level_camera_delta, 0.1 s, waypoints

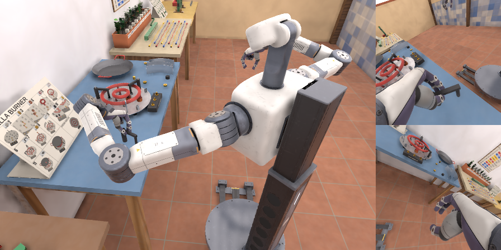R 349 600 1280, 0 100 0, -88 0 48, 34, tips 15 22 124, 24 71 125, 6 71 125, -10 40 66, -22 40 60. L -282 697 825, 28 95 -14, -45 0 -89, 6, tips 15 -35 125, 25 -56 126, 7 -57 125, -10 -42 56, -22 -42 51. Base. Camera 819, 0 63 78, 100 1 0

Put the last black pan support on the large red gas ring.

R500500500500499500499t500500500i500501500m500501500l500500500 L490486537501464500494t504475490i497513495m499511495r500499499l501502501 B500500500
